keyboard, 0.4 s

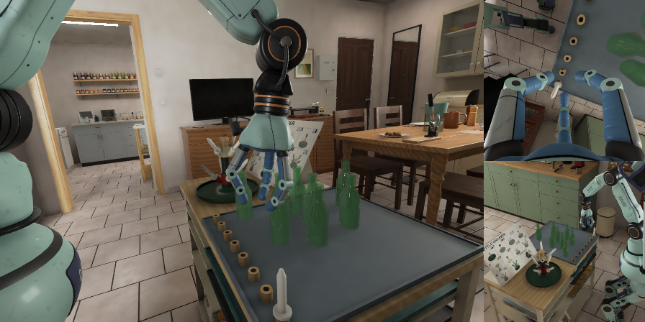R 21 166 397, -18 98 -4, 97 18 18, 39, tips 0 -27 147, 24 14 147, -24 14 147. Base. Camera 344, -1 23 97, 100 6 0

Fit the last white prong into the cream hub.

> d18 f27 s75 i2 e2 l9
